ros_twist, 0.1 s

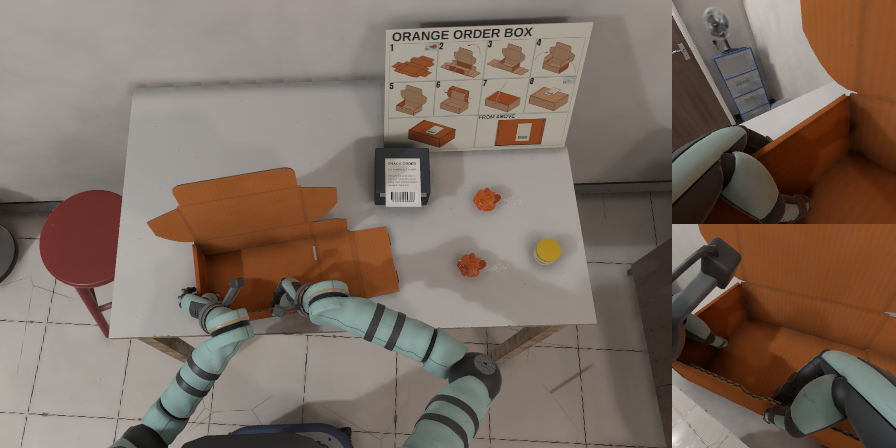R 433 -43 53, -35 54 -77, 93 12 -34, 0, tips 14 31 104, 18 39 104, 7 43 104. L 478 112 27, 49 -5 -87, -11 -99 0, 31, tips 13 -18 104, 18 -64 105, 3 -61 105. Base. Camera 150 -192 1326, 34 1 -94, -3 -100 -3

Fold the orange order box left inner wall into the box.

right_twist: {linear: {x: 0.000, y: 0.000, z: 0.000}, angular: {x: 0.00, y: 0.00, z: 0.00}}
right_gripper: {position: 0.001}
right_thumb: {thumb_x: 0.000, thumb_y: 0.000, thumb_z: 0.000}
right_index: {index_x: 0.000, index_y: 0.000, index_z: 0.000}
right_middle: {middle_x: 0.000, middle_y: 0.000, middle_z: 0.000}
left_twist: {linear: {x: 0.000, y: 0.000, z: 0.000}, angular: {x: 0.00, y: 0.00, z: 0.00}}
left_gripper: {position: 0.030}
left_thumb: {thumb_x: 0.000, thumb_y: 0.000, thumb_z: 0.000}
left_index: {index_x: 0.000, index_y: 0.000, index_z: 0.000}
left_middle: {middle_x: 0.000, middle_y: 0.000, middle_z: 0.000}
cmd_vel: {linear: {x: 0.000, y: 0.000}, angular: {z: 0.00}}
